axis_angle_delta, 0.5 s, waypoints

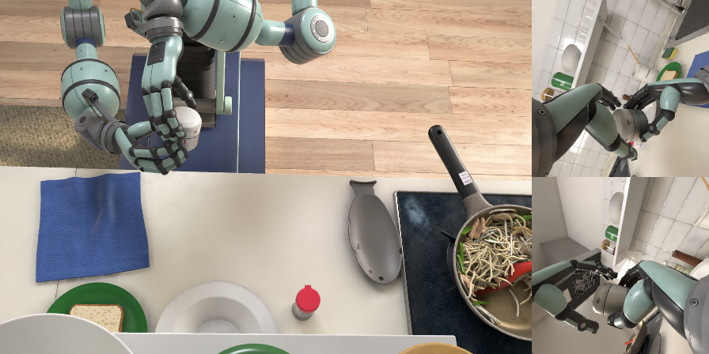R 612 34 230, -13 93 35, 95 1 32, 55, tips 15 13 124, 21 83 125, 4 83 125, -12 77 122. L 599 40 262, 46 44 -77, -88 32 -35, 86, tips 15 3 124, 21 -98 126, 4 -98 126, -12 -98 122. Camera 1122 124 1112, -44 7 -90, 0 100 7

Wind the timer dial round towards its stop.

right position: 0.0 0.0 0.0; gripper: 4.0; thumb: 0.5 3.5 -0.9; index: -0.1 -2.2 -0.4; middle: 0.0 -1.2 -0.2; ring: 0.0 0.0 0.0
left position: 0.2 0.1 0.1; rotation: 0.87 0.12 -0.49 2.1; gripper: 4.3; thumb: -0.1 -2.0 0.0; index: 0.0 2.1 0.0; middle: 0.0 2.0 0.0; ring: 0.0 2.1 0.0
